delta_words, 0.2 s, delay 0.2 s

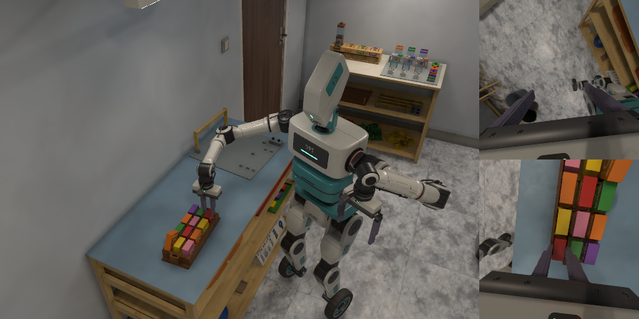R -180 1382 1387, 0 100 0, -92 -1 39, 33. L 391 1104 1005, 0 100 0, -63 0 78, 128. Base. Camera 1481, -1 61 79, 100 2 0

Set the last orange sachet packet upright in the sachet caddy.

R left 9 up 64 near 19 tipnear 7 ccw 3 tipleft 3 open 9 L right 0 B500500500
